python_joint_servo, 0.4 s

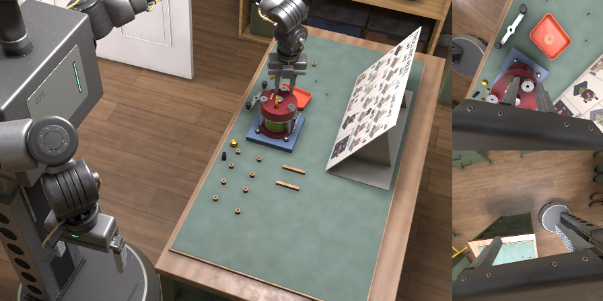R joints 158 37 -141 107 -78 46 -135, 440 -371 458, 0 0 -100, -99 -10 0, 110. L joints 108 50 -127 78 -70 16 -132, 551 505 160, 0 0 -100, 93 37 0, 33. Torso joints 846. Base. Camera 868 -813 1418, -23 61 -76, 93 37 2
right.servo_j([2.759, 0.653, -2.454, 1.866, -1.355, 0.809, -2.359])
right.gripper.move(0.110)
left.servo_j([1.879, 0.880, -2.217, 1.354, -1.215, 0.276, -2.306])
left.gripper.move(0.033)
torso.move(0.846)
base.move(0.000, 0.000, 0.000)

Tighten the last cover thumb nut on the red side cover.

right.servo_j([2.756, 0.658, -2.453, 1.873, -1.351, 0.802, -2.352])
left.servo_j([1.795, 0.904, -2.053, 1.319, -1.310, 0.211, -1.370])
torso.move(0.848)
